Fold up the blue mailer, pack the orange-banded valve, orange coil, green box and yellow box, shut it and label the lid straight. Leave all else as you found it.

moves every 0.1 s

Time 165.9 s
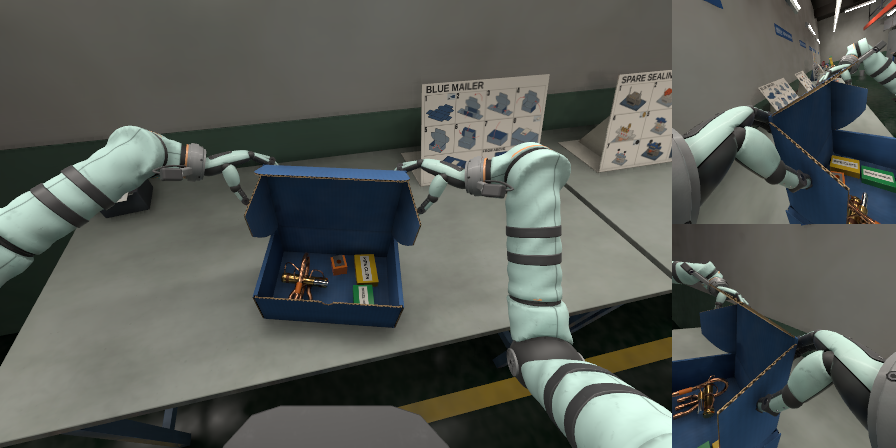C548 R527587348434574490453469583065t512500604i518577605m503577605e574609280 L464587352563575480441530425066t512501604i518421605m504423605e382569285 E500545

R484504479510510505500t501519501i500490501m500495500e482525467 L513504476511490493500t501492501i500504501
R492507474518504501500t502527499i500484500m500492500e496523461 L503507473519496496500t501486501i500507501m500503500
R497510473522501500500t502518499i500489500m500494500e503520457 L499509473522499498500t501492500i500503500m500501500e489521469
R498513473523499499500t501508498i500491499m500495499e505518455 L500512474522501498500t501494500i500503500m500502500e493527469
R499515474523499498500t501503499i500490499m500493500e505514454 L499515475522501498500i500503500m500502500
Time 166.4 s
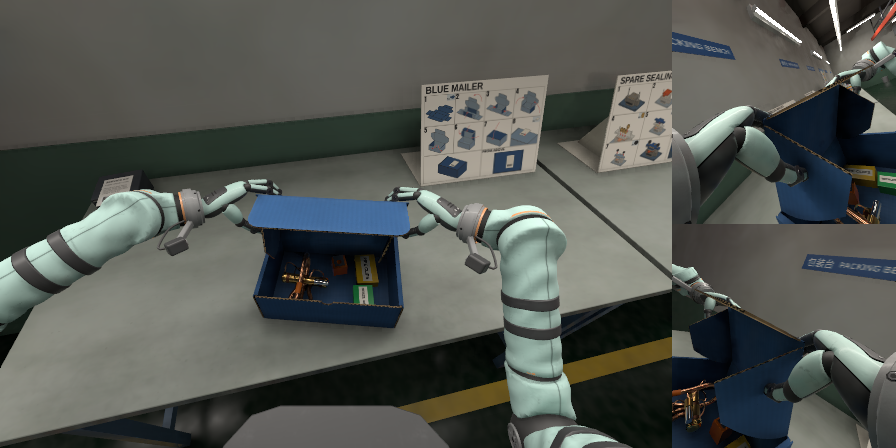C548 R523592336433571521459441569041t512516604i517570606m503570605e571621259 L466592340569572511448559438056t512493605i517425606m504425605e375578270 E500545

R500517476522499498500t500500499i500492499m500495500e506511452 L499517476522501498500t501496500i500504500m500503500
R501519478522499498500t500499500i500494499m500497500e507507453 L498518478522501498500m500503500
R501522480523499498500t500499500i500495500m500501500e506504455 L498520481522501498500t501497500i500502500
R501523481523499499500t500499500i500497500e502502457 L499522483523500499500t501498500
R502522483520499499500t500499500e502500464 L499521484521500499500
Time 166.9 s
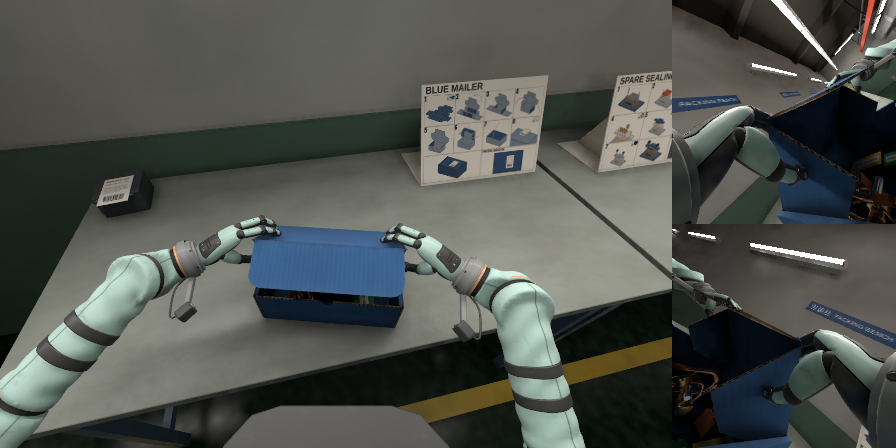C548 R523603327435558548456419539042t512513604i517570605m503567605e573625234 L464603330571559539450581468052t512493605i517427606m504428605e385604248 E500545

R502515490512500499500t500499500e502499480 L499513490513500499500t501499500
Rt500499500i501497500
R500501500501499500500m500501500 Lt501500500i500499500
R500500500 Lt501505500i500496499m500495500
Rt501500500 Lt501506500
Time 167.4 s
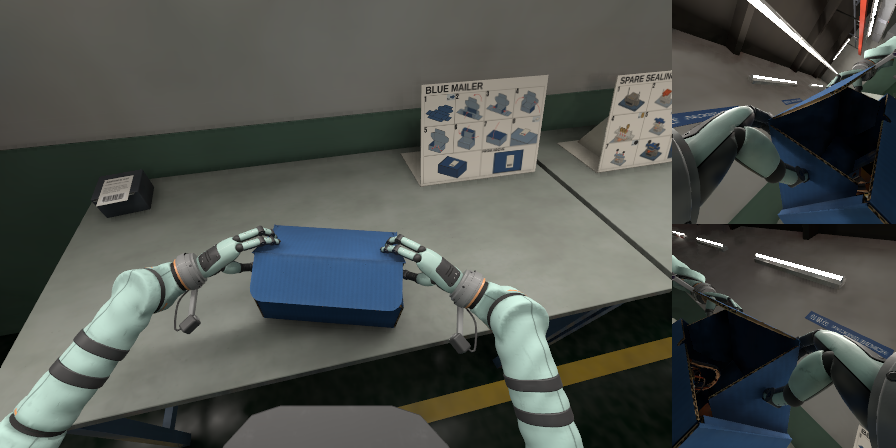C548 R524605325435555552456416532045t511511604i518570605m503568605e574624229 L464605329571555543451583475057t512496605i517426605m504426605e391611241 E500545

hold
Lt501503500
hold
hold
Ri499498500 L500499500t502500500
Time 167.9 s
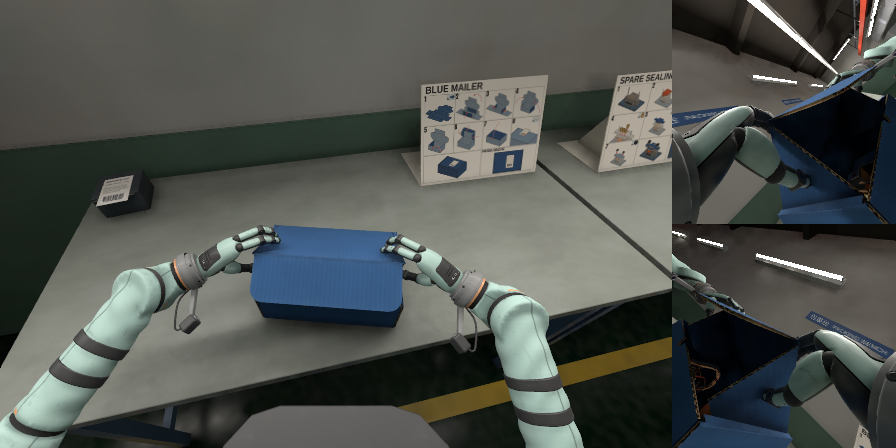C548 R524606325435555552455417532045t511511604i518569606m503568605e574624229 L464605329571556543451583475064t512500604i517424605m504424605e391610242 E500545

R500499499500500499500 L499500500500501499500t502499500
Lt502498500
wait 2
Lt502498500
R500498499 L501499499
Lt502497500
hold
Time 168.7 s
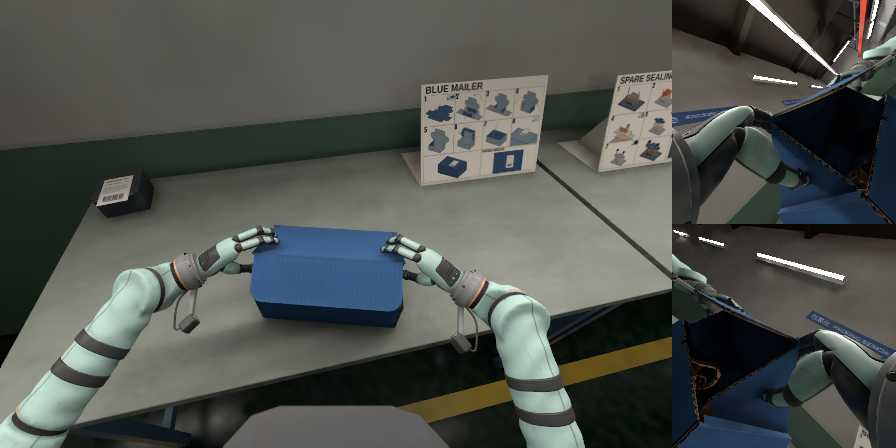C548 R524605325435556552455417532045t511511604i517569605m503568605e574624229 L463605329572555542451583475062t513498604i517424605m504424605e391611241 E500545

hold
hold
R500496497490498496500t501500500i500499500 L496489507499501503500t501502501i500497500m500497500
R500492495481496493500t501500500i500499500 L493481515498504508500t501504501i500495500m500496500
R501491495478495492500t500499500i500501500m500501500e535487529 L501482519498507514500m500496500
R501491495477496492500t500499500i500501500m500502500e532485533 L510487520497510519500t499503500
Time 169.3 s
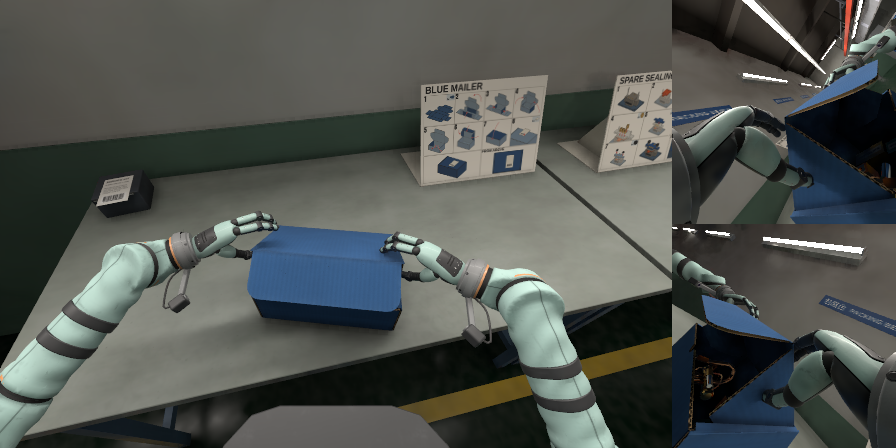C548 R524604323439571534446430547047t511509604i517571606m503568605e585621237 L462600335567564537440576476069t514501605i517420605m504420605e384602253 E500545

R501490495476498493500t500498500i500502500m500503500e531482534 L514489520497511522500
R501490495476499495500t500497500i500502500m500503500e529479534 L515488520497511523500
R502490494476501497500t501492500i500508500m500508500e525478531 L515488519497511524500
R503490493476503498500t501490500i501512499m500510500e522478526 L516490519497511523500
R502490493477506500500i501512499e518480521 L519493521497511523500
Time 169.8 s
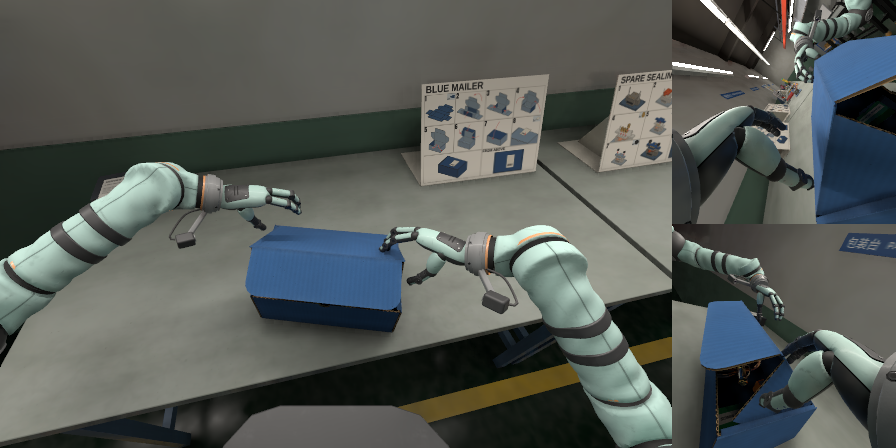C548 R524600319446584498441463572062t512503604i517579605m503576605e600609254 L470597345540589520410543489071t513502605i517419605m504419605e384579282 E500545

R502490494477508502500t501495500i501505499e515482516 L524498523497511523500
R503491494478510503500i500499500m501502500e513485511 L529508525498510520500
R503492494479512504500i500496501 L533517526498508517500
R502492494480513504500 L535524525499507515500
R499491494481513504500i500498500 L533528522499506513500
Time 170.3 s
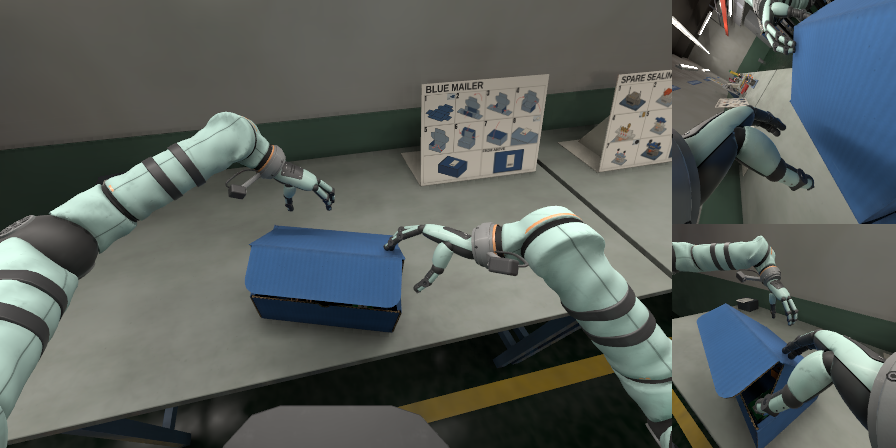C548 R525595316439575477459495591072t512498604i518582605m504583605e608601259 L484604359509599510400508505071t513503605i517419605m504419605e409569305 E500545

R487493495484509502500m500498501 L521536513500504508500
R472495498488504501500m500497501e488497527 L509543503501502504500
R457497502496498499500m499496501e474504535 L501540495
R448499505502493497500e465506539 L498529491
R449500505505492497500m499496500e463505535 L498515493
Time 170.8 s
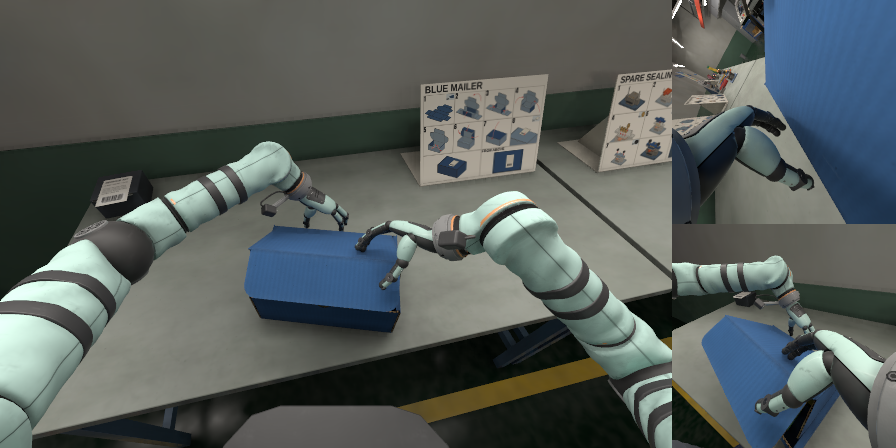C548 R509594316438571468463509592071t512498604i518581605m503582605e599599274 L489624362501600510400500509071t513503605i517419605m504419605e420576307 E500545

R457501504506492498500e466505526
R474503502512492499500 L501499498
R489505501519493500500
R496506500522493500500
R497506501523492500500m500501500
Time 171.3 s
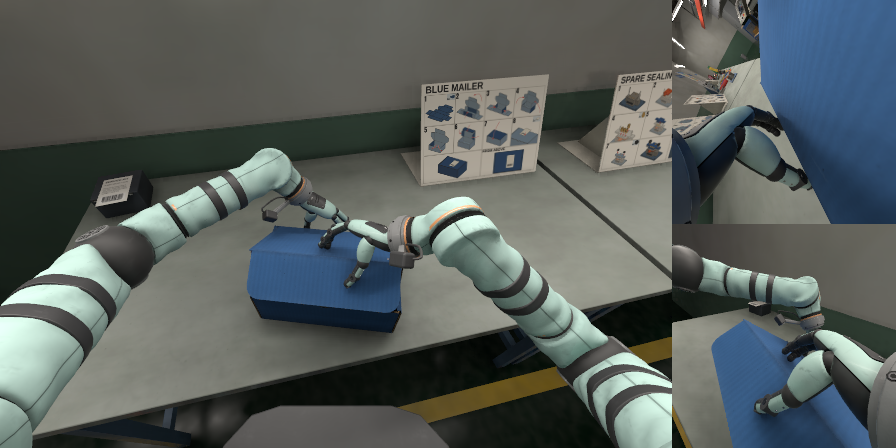C548 R496597318444580479450487586070t514497604i518581605m503579605e588605278 L490625361501599510400500509071t513503605i517419605m504419605e420577306 E500545

R496507502522491500500
R496508503521490500500t498501501m500502500
R497508503521489499500t498502501e498511485
R498509502522490499500t497504501e499510485
R498514496521493499500t496505501e500512478
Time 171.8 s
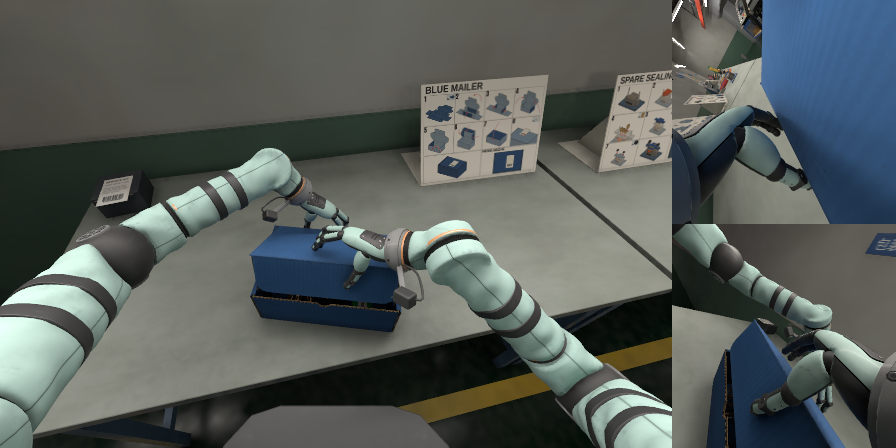C548 R495601320446584503435457563073t516495604i518581605m503581605e587610270 L490625361501599510400500509071t513503605i517419605m504419605e420577306 E500545

R498519490518497498500t495505501e499515472
R498519487512500494500t494504500e495512478
R498517488505502491500t494504500e493508488 Li501500501
R501511489494505494500e494505493
R505506490485508499500i501497501e496504495
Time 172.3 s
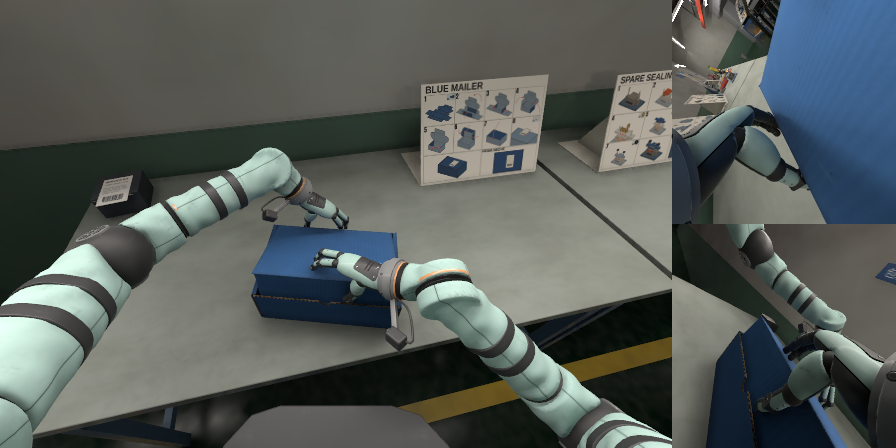C548 R495610315455588515432455558070t511500605i517583605m503582605e585616260 L490625361501600510400500509071t513503605i517418605m504419605e420577306 E500545

R507503490481509501500t500499500m501499500e498503496 Li501501500
R508503489480510501500t502498500i500497501
R506505489480508499500t503498500i500497501 Li501501500
R504509490481505496500i500499500m500496500 L500496498
R502515492483503494500i500501500 L500482500
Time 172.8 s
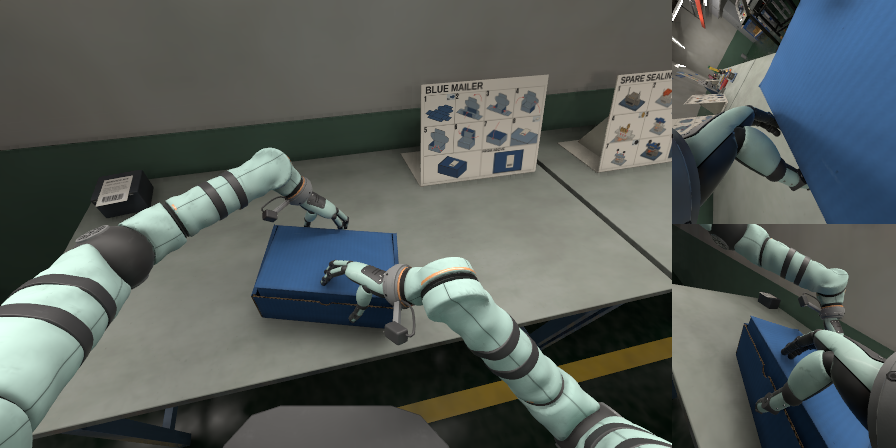C548 R498614309456589489442481579070t512498605i518579606m504583605e584616260 L490625361501600510400500509071t513503605i518420606m504419605e420577306 E500545

R500518494486501494500m499496501 L500466503
R500511496491500496500 L500459503
R500501498m499497501 L500461503
R499491498 L500476502i499500500
R499481499
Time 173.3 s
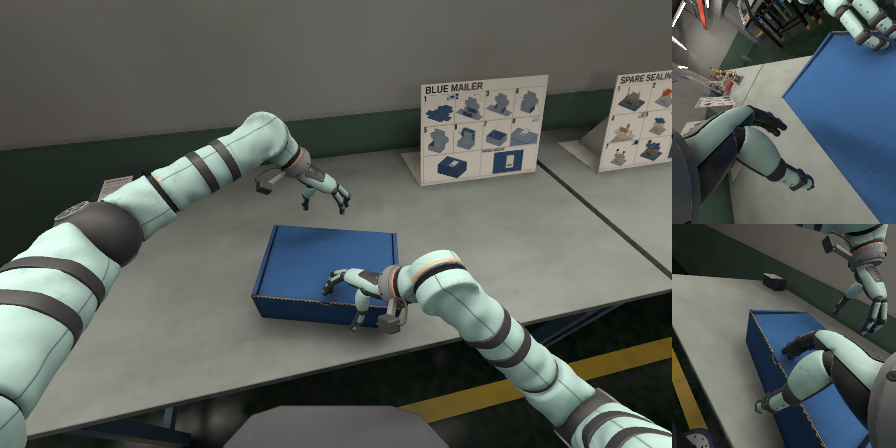C548 R499617308461589478443495582070t512498605i518581606m503580606e585614264 L490608363501599510400500509071t513503605i518420606m504419605e419568309 E500545

R499474500m500499500e499491520
R499475499m500501500e498491519
R499484499e499494513
Rm500502500e500497505 L500498498
R500497499
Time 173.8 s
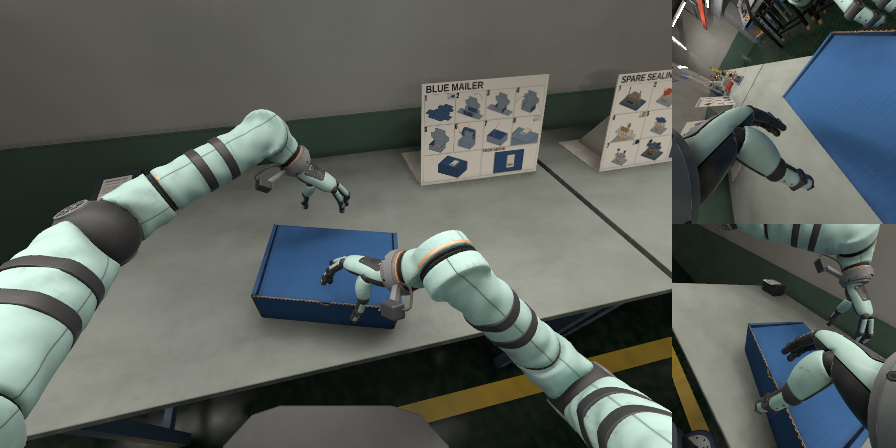C548 R498608308461589477442496582069t512498605i518581606m503580606e585611271 L490608363501600510400500509071t513503605i517420606m504419605e419568309 E500545

hold
R500499499
hold
hold
R500499498
hold
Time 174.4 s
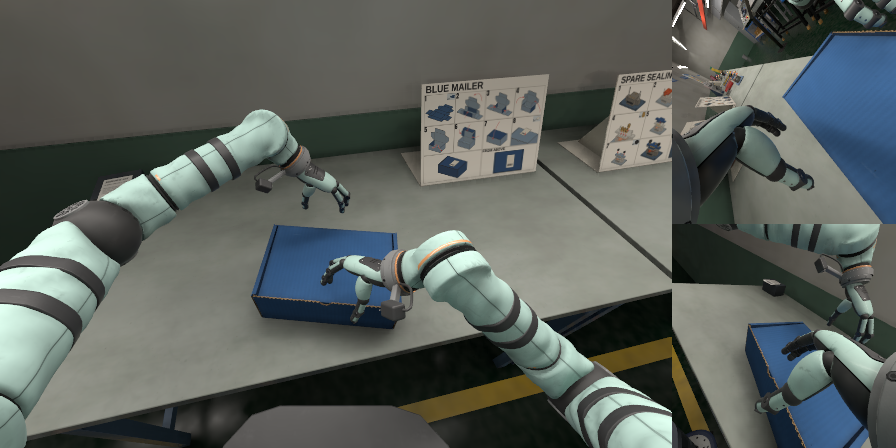C548 R498608307461589477442496582070t512498605i518581606m503581606e585611271 L490608363501600510400500509071t513503605i517420606m504419605e419568309 E500545

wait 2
Li500499500m500501500
Lt500502500i499497500m500510499
Lt500505499i497494499m500533485
Lt500507499i496493499m501539469
Lm502532460
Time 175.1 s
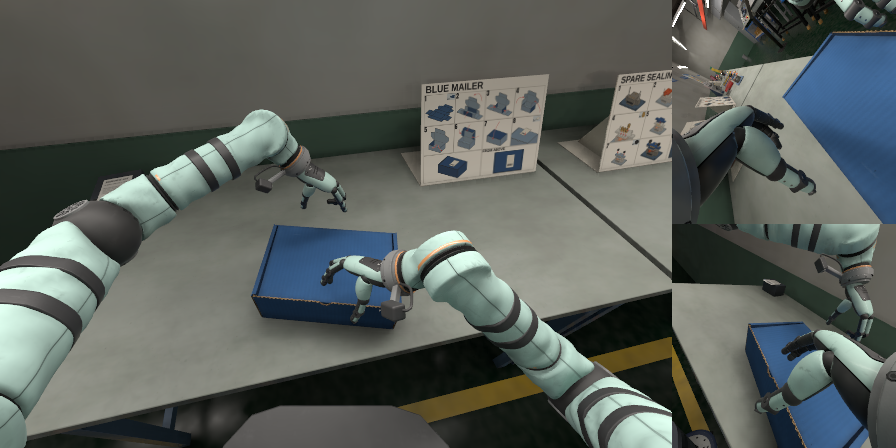C548 R498608307461589477442496582070t512498605i518581606m503581606e585611271 L490608363501599510400500509062t513508604i514412604m504455584e419568309 E500545

Lt500504499
hold
Li499498499
hold
R510498500502497498500t500504500i500495500m500496500 L495492495502502503500t500495501i500506501
